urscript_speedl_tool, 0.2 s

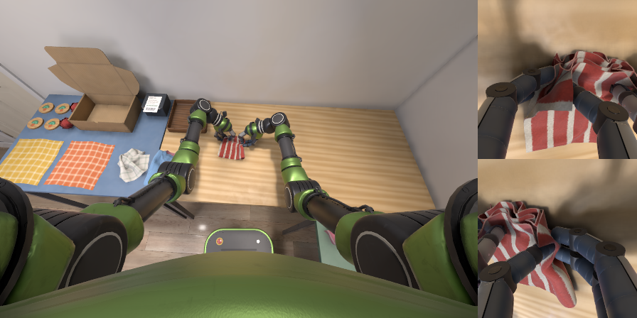R 30 812 509, -39 92 -1, 90 38 -19, 0, tips 0 -10 145, 12 2 146, -12 3 146. L -56 808 533, 19 98 0, 96 -19 -20, 11, tips 0 8 147, 12 -9 149, -12 -31 145. Base. Head 0 63. Camera 829, 0 89 45, 100 0 0

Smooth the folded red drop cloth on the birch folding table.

speedl(in_tool([0.000, 0.000, 0.000, 0.00, 0.00, 0.00]), a=5) # right
rq_move(255) # right
set_thumb([0.000, 0.000, 0.000]) # right
set_index([0.000, 0.000, 0.000]) # right
set_middle([0.000, 0.000, 0.000]) # right
speedl(in_tool([-0.001, 0.000, -0.005, 0.00, 0.00, 0.00]), a=5) # left
rq_move(255) # left
set_thumb([0.000, -0.080, -0.051]) # left
set_index([0.000, 0.062, -0.036]) # left
set_middle([0.000, 0.072, -0.015]) # left
set_base([0.000, 0.000, 0.00])
set_head([0.00, 0.00])
